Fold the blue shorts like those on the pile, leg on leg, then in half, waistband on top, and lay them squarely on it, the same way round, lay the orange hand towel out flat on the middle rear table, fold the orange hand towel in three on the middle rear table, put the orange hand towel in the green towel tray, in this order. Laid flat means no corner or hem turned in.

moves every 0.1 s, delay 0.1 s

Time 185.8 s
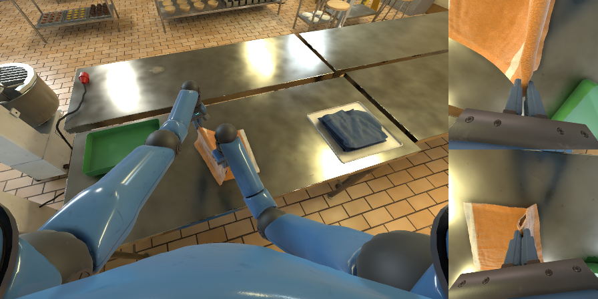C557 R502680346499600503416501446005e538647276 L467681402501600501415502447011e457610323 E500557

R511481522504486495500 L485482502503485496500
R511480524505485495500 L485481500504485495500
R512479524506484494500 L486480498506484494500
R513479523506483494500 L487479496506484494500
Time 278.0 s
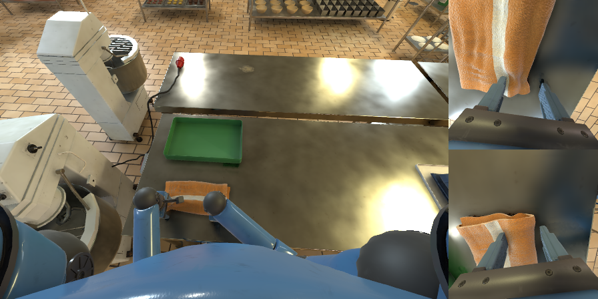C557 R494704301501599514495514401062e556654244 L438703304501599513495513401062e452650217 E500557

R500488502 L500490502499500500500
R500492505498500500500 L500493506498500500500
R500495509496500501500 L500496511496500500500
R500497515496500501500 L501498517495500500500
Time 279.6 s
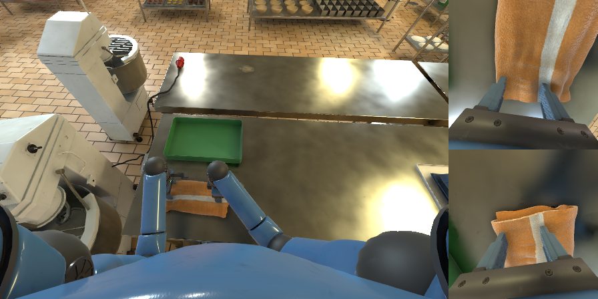C557 R495704320500600500494500400062e544653258 L440704324500600499493499400062e447654245 E500557

hold
R500501500 L500501500
R500505500 L500505500
R500508500 L500508500
L500506500
hold
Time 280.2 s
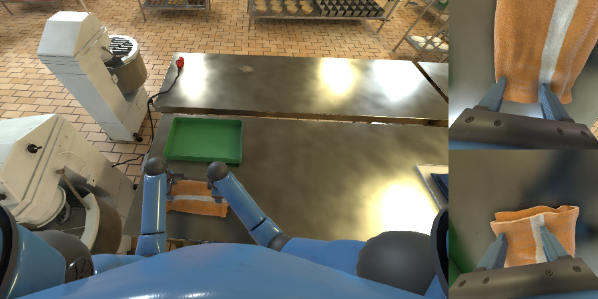C557 R495705320500600500494500400062e544653258 L440705324500600500493500400063e447654245 E500557

R500503501
hold
hold
R500503501498500500500 L500505500497500500500
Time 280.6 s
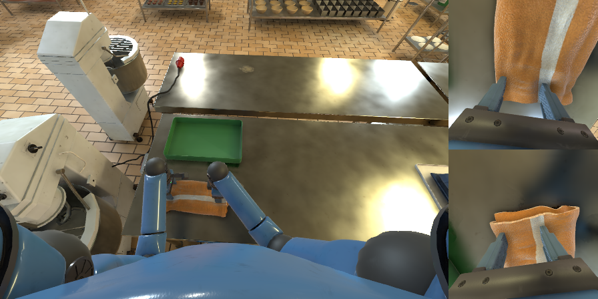C557 R495706320500600500494500400062e544653258 L440705324500600500493500400063e447654246 E500557

R500503501497500500490 L500505501494500501490
R500503502498500500490
R501503503499500500490 L499505502498500500490
R501503503 L499505502499500500490
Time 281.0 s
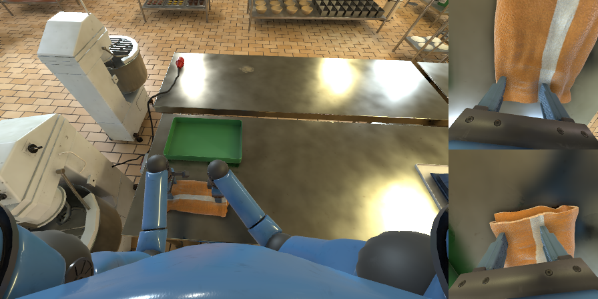C557 R495706321499600497494497400062e543652260 L440705325499600495493495400058e446654249 E500557

R500503503499500500490 L500504503499500500490
R500503503499500500490 L500504503499500500490
R500503503500500500490 L500504503499500500490
R500503503500500500490 L500504502499500500490
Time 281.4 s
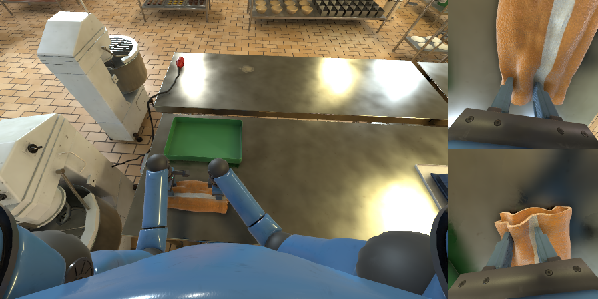C557 R495706322499600496494496400042e543652261 L440705326499600495493495400038e446654250 E500557

R501503503500500500490 L500504503500500500490
R501503504500500499490 L499504503500500500490
R501503504500500499490 L499503503500500500490
R500503504500500500490 L500504504500500500490
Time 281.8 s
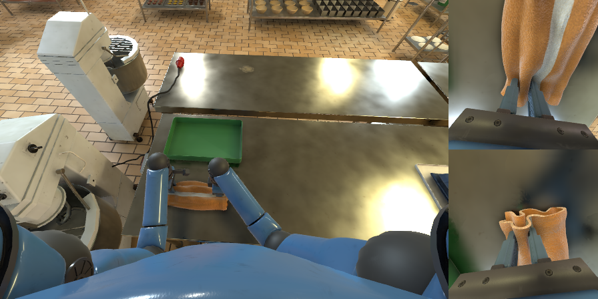C557 R495706323499600497494496400024e543652261 L440705327499600494493494400022e446654251 E500557

R501503503500500500490 L500504504500500500491
R501503504500500500491 L500504504500500500491
R501503505500500500492 L500504504500500500492
R501503504500500499492 L500504504500500500493
